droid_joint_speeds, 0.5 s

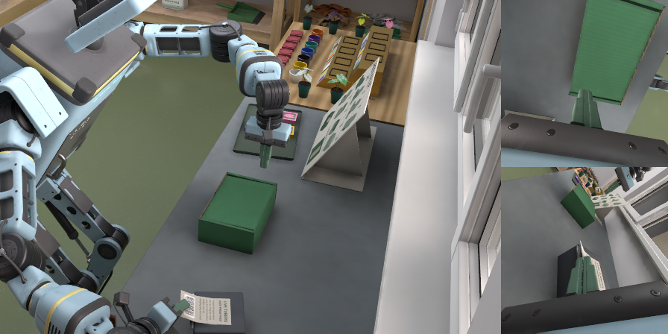R joints 64 54 -22 54 131 -91 -163, 545 -434 98, 24 93 -26, 43 14 89, 0. L joints 129 14 -98 71 100 -87 -35, 594 62 173, 0 0 -100, -100 3 0, 0. Torso joints 358. Base. Camera 862 -1343 1108, -18 81 -55, 96 26 8

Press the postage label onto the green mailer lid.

[-0.12, 0.20, 0.19, 0.50, 0.10, 0.19, 0.36, 1.00, 0.00, 0.00, 0.00, -0.01, 0.00, 0.00, 0.00, 1.00, 0.000, 0.000, 0.000, 0.000]
